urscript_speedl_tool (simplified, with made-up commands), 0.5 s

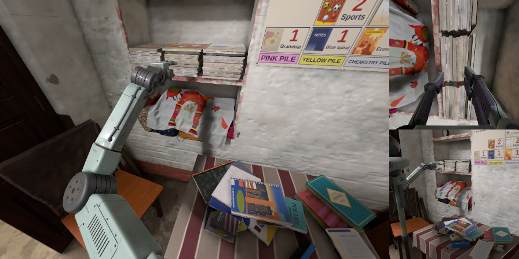R -109 173 725, 22 10 97, 3 -99 10, 43. Base. Head 0 36. Camera 816, 0 59 81, 100 0 0

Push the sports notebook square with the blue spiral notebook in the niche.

speedl(in_tool([0.001, -0.094, -0.063, 0.00, -0.01, 0.00]), a=5)
rq_move(43)
set_base([0.000, 0.000, 0.000])
set_head([0.00, 0.00])
